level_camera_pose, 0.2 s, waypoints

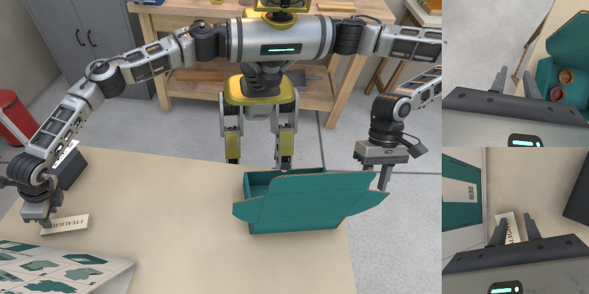R -476 652 309, -26 96 -7, -15 3 99, 36. L 392 570 352, 2 88 -47, -100 -1 -5, 34. Base. Camera 681, -1 76 65, 100 1 0
R381663327474596493485503599036 L598642338502588453400499495034 B500500500

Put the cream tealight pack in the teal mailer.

R381666328475597496484500599033
